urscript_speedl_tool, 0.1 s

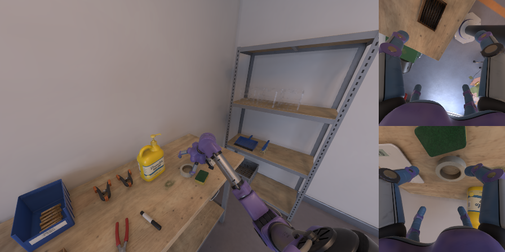R 22 540 692, -26 80 54, -96 -29 -3, 149, tips 0 -85 179, 84 0 179, 0 84 179, -84 0 179. L -471 268 -16, 0 100 0, 86 0 52, 195, tips 0 110 179, 110 0 179, 0 -110 179, -110 0 179. Camera 666, 0 39 92, 100 0 0

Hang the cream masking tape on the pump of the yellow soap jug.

speedl(in_tool([0.003, 0.024, 0.084, 0.28, 0.59, -0.27]), a=5) # right
rq_move(60) # right
set_thumb([0.000, 0.000, 0.000]) # right
set_index([0.000, 0.000, 0.000]) # right
set_middle([0.000, 0.000, 0.000]) # right
set_ring([0.000, 0.000, 0.000]) # right
speedl(in_tool([0.000, 0.000, 0.000, 0.00, 0.00, 0.00]), a=5) # left
rq_move(0) # left
set_thumb([0.000, 0.000, 0.000]) # left
set_index([0.000, 0.000, 0.000]) # left
set_middle([0.000, 0.000, 0.000]) # left
set_ring([0.000, 0.000, 0.000]) # left
